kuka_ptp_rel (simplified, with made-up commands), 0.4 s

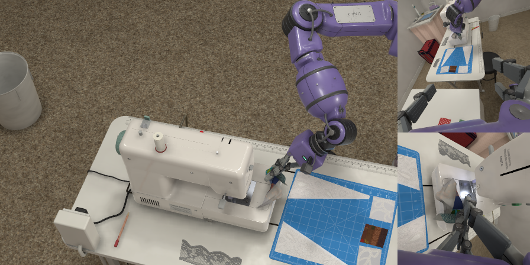R joints -33 119 59 108 58 -88 -120, 592 -517 860, 24 -68 -69, -34 -72 60, 0. L joints 78 75 -2 140 -78 70 2, 452 27 1012, 24 -76 -60, -97 -21 -11, 128. Torso joints 247. Camera 1544 -294 2432, -53 -24 -81, -29 95 -10

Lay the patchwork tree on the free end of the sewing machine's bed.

R: PTP_REL {A1 -0.86, A2 -4.07, A3 -2.25, A4 1.12, A5 -4.25, A6 4.18, A7 0.86}
L: PTP_REL {A1 -0.08, A2 0.00, A3 0.04, A4 -0.05, A5 0.01, A6 0.00, A7 -0.08}
